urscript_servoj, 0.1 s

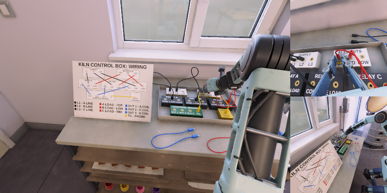R joints 17 40 -5 90 64 27 -84, 728 -158 65, 66 13 -74, 19 -98 -1, 19. Torso joints 242. Base. Camera 5 142 589, 77 6 -63, 8 -100 0
servoj([0.2970, 0.7018, -0.0939, 1.5621, 1.1225, 0.4629, -1.4684])
rq_move(220)
set_torso([0.242])
set_base([0.000, 0.000, 0.0000])

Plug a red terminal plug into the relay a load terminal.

servoj([0.2985, 0.6929, -0.0944, 1.5707, 1.1209, 0.4652, -1.4688])
rq_move(207)
